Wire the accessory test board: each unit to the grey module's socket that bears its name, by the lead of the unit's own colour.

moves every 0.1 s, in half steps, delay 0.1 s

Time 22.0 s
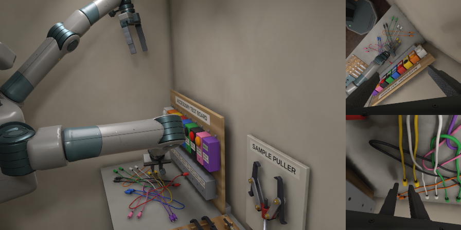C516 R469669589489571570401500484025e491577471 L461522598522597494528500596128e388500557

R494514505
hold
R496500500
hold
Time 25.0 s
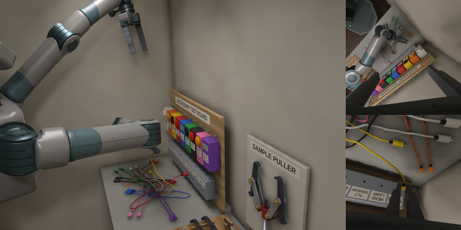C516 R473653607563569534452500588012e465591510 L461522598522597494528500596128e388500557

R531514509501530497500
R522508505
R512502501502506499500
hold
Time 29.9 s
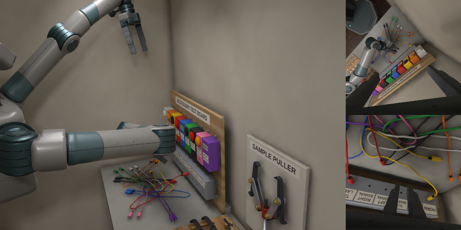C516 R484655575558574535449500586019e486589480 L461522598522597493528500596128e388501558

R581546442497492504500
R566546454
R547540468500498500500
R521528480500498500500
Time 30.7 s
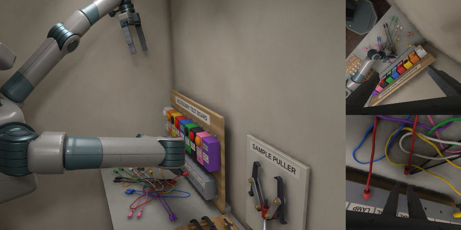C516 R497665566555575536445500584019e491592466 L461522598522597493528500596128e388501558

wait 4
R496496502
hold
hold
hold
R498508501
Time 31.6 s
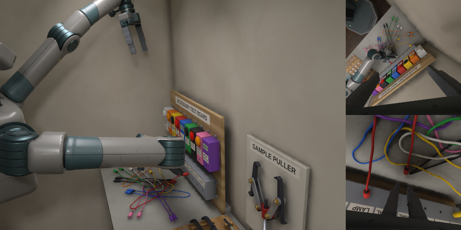C516 R497665566555575536445500584019e491592466 L461522598522597494528500596128e388501558

R498518501501500497500
R500528500
R501532502501500497500
R504530503
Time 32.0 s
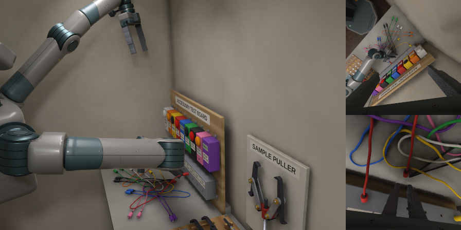C516 R498668567556574536445500584019e490594466 L461522598522597494528500596128e388501558

R501526502
R494514496
R481504489
R471498483
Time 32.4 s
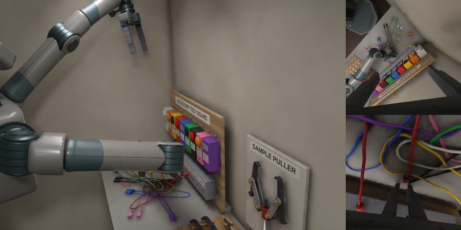C516 R497672566556574537445500584019e490597467 L461522598522597493528500596128e388501558

R467494478
R465494479
R471494481
R479496488
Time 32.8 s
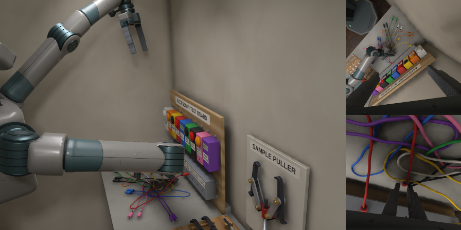C516 R493671563556574537445500584019e490597466 L461522598522597494528500596128e388501558

hold
hold
hold
R496498502
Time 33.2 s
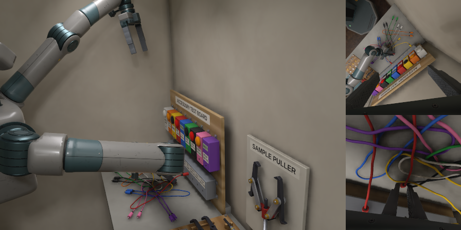C516 R491671562556574537445500584019e490597465 L461522598522597494528500596128e388501558

R495498503502500499480
hold
hold
hold
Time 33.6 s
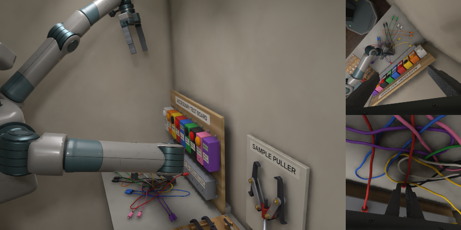C516 R491671563556574537445500584012e490598465 L461522598522597493528500596128e388501558

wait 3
R495488498498500501500
R491474496
R486450494500500500500
R479436490501502497500
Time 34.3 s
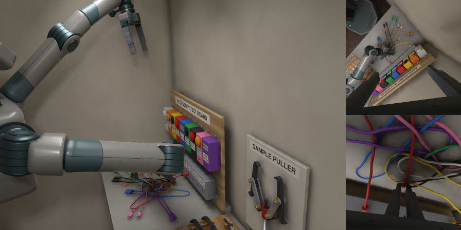C516 R490670562556574537445500584012e490597466 L461522598522597493528500596128e388501558

R479436490503504496500
R481448494
R488466499501504497500
R494482501
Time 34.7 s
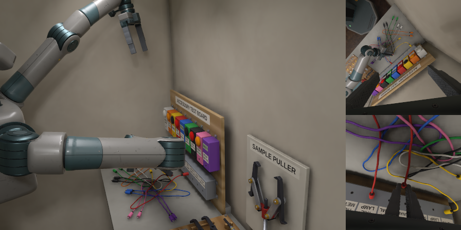C516 R487660561558573537446500584012e491591466 L461522598522597494528500596128e388501558

hold
hold
hold
hold
hold
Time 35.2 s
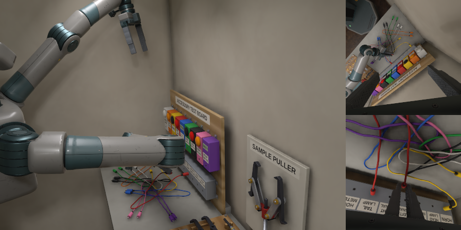C516 R487659561559573536447500585012e491591467 L461522598522597493528500596128e388501558

hold
hold
R499498498
hold
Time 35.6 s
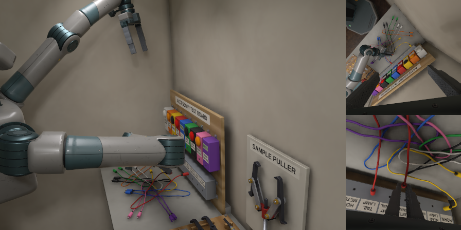C516 R487659561559573536447500585012e491591466 L461522598522597494528500596128e388501558

hold
R497498499
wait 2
R496488502501502497500
R495472507503504496500
R494444514506508490500
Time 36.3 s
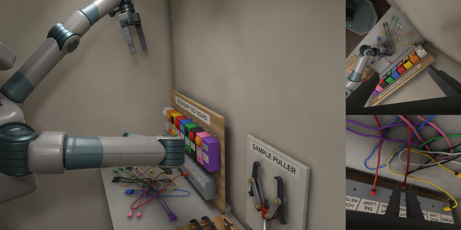C516 R487658561559572536448500585012e491591467 L461522598522597494528500596128e388501558

R493420521509514487500
R492398529509518482500
R493384535510520479500e479428575
R496378538509520478500e475388584
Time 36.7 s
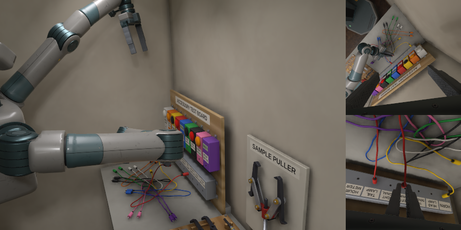C516 R486645565567566534454500589012e489584475 L461522598522597494528500596128e388501558

R500380536509520478500e464358585 Le504508512
R505396533508518480500e461366573
R512418528506516486500e464394554
R518450522504510491500e476440532
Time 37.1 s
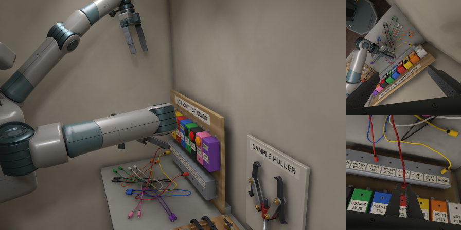C516 R487627571578555530464500593012e483562488 L461522598522597494528500596128e388501557

R521474514502506495500
R517490507
hold
hold
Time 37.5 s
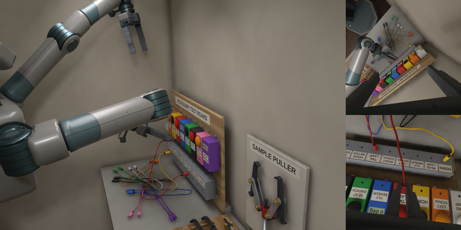C516 R490622573581553527468500595012e481559490 L461522598522597493528500596128e388500557

R497498499
hold
hold
R499498498503500492500e492492511
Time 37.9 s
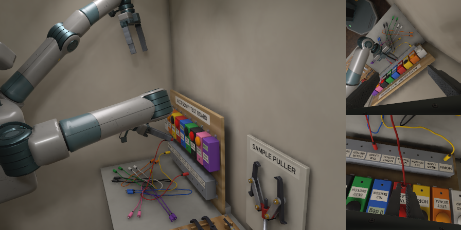C516 R490622574581552527468500595012e481559490 L461522598522597493528500596128e388500557

R504498498505500484500e484482521
R509498500505500484500
R515496504
R518498504
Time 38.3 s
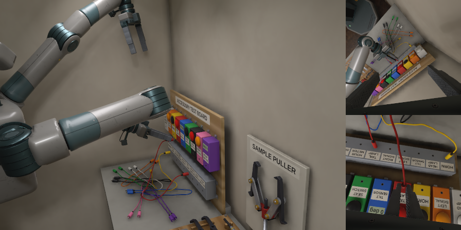C516 R491622574584546528468500595012e479556492 L461522598522597493528500596128e388500557

R521498505
R521498505
R522498505
R523498506
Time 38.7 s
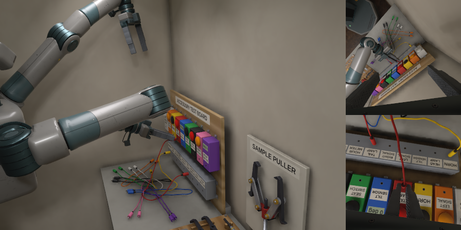C516 R495622575584546528468500595012e480556491 L461522598522597493528500596128e388500557

R531498509
hold
hold
R505498502
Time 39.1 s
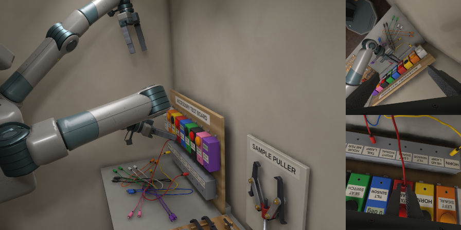C516 R496622575584546528468500595012e480556490 L460522598522597494528500596128e388501558

R495498498
R494498496
hold
R494498496
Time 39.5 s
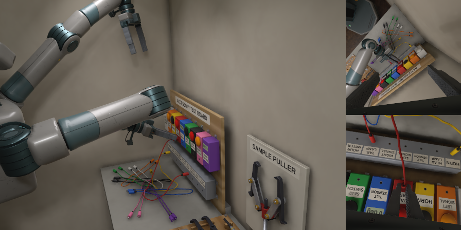C516 R497622575585545528468500595012e480556491 L462522599522597493528500596128e389501558

hold
hold
hold
R495498498500500500510
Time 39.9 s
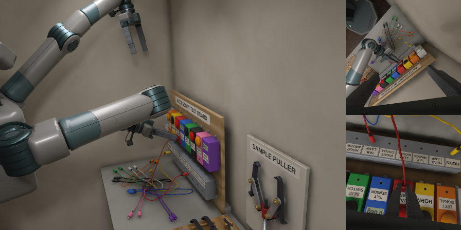C516 R497622575585545529468500595012e480556491 L461522598522597493528500596128e388500557

R495498498500500500507
hold
hold
R495494498
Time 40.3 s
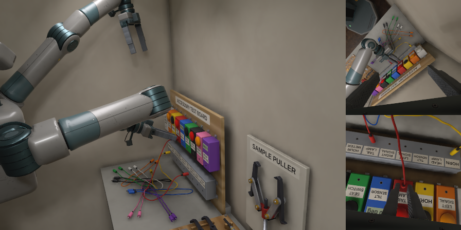C516 R496622575585545529468500595019e480556491 L461522598522597494528500596128e388500557

R488486495
R474474493500498500500
R458460487499496503500
R443460488498488505503
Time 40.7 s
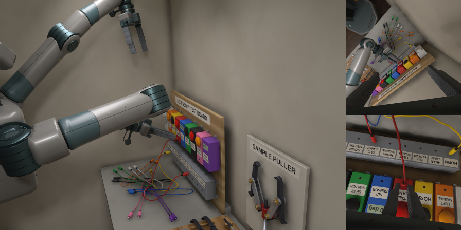C516 R494620574584545529467500595019e480555491 L461522598522597493528500596128e388500557

R432468489497476508500
R428492495495464512500
R428516504492454515500
R431544514488446517500
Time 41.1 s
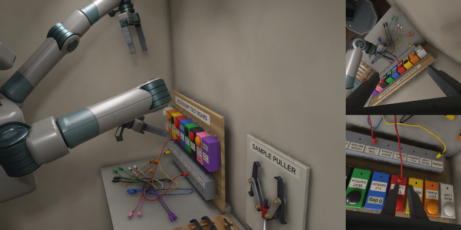C516 R482616573575551542451500587022e482549485 L461522598522597493528500596128e388500557

R432566520487438518500
R436582523484434517503
R441592525482432518500
R447598524480430514500e524530454
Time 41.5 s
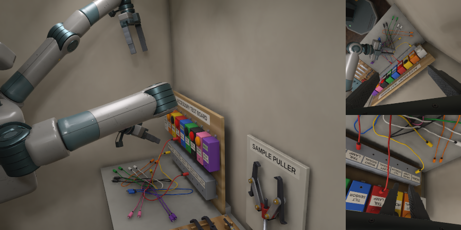C516 R472627577554561558426500568025e485552479 L461522598522597493528500596128e388500557

R453604523478430513500
R460606522477430512500
R465610524478430509500
R473610527479434508500e496522520
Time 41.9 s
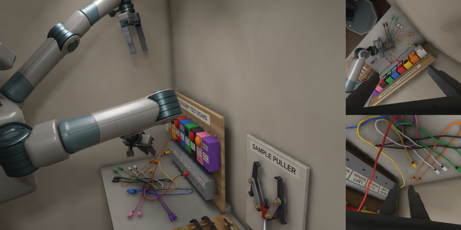C516 R464647581520573565404501529025e489557473 L461522598522597494528500596128e388501558

R484610530480438505500e488524539
R491592531484452504500e483524551
R496566529491468500500e483524546
R495536522496484500500e489524532 Le502508513
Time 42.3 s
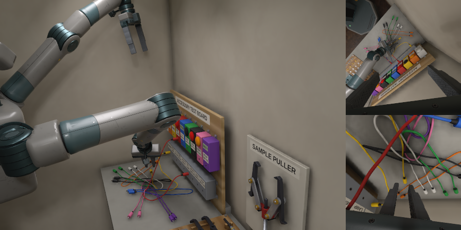C516 R463663586499579561400500499025e487561480 L462522598522597494528500596128e388500557

R496518511e495518516
hold
R497500499
hold
